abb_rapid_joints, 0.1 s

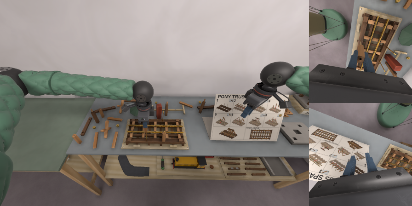R joints 115 82 -117 132 90 -86 16, 541 -428 1162, 0 0 -100, -54 84 0, 30. L joints 85 39 -96 132 81 -86 3, 528 56 1084, 0 0 -100, 100 1 0, 17. Torso joints 832. Base. Head 1 43. Camera 145 -2 1596, 73 2 -69, 3 -100 0
T_ROB_R: MoveAbsJ [114.5,82.0,-116.9,131.5,90.4,-86.0,15.8], vmax, fine, tool0;
T_ROB_R: g_MoveTo 29.7;
T_ROB_L: MoveAbsJ [84.6,39.5,-95.7,132.0,80.6,-86.0,3.4], vmax, fine, tool0;
T_ROB_L: g_MoveTo 17.3;
Set_torso [831.7];
Set_base [0.0,0.0,0.0];
Set_head [1.4,43.0];

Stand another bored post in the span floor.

T_ROB_R: MoveAbsJ [114.7,82.0,-116.8,131.5,90.6,-86.2,15.8], vmax, fine, tool0;
T_ROB_L: MoveAbsJ [84.6,39.3,-96.8,131.7,79.8,-85.2,3.4], vmax, fine, tool0;
T_ROB_L: g_MoveTo 0.0;
Set_torso [829.1];
Set_head [1.3,42.9];
